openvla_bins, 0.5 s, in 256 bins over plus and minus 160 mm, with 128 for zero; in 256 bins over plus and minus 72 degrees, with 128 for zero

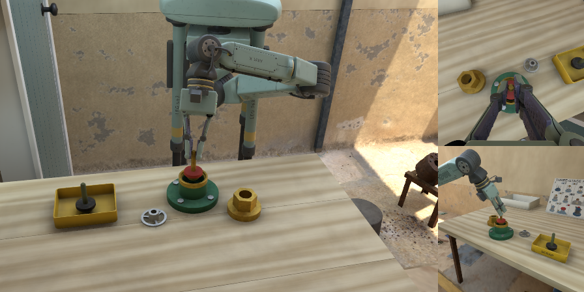R -60 15 1081, -10 100 -1, -99 -10 6, 11. Camera 728, 5 -84 -54

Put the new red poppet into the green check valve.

126 149 141 128 128 128 1
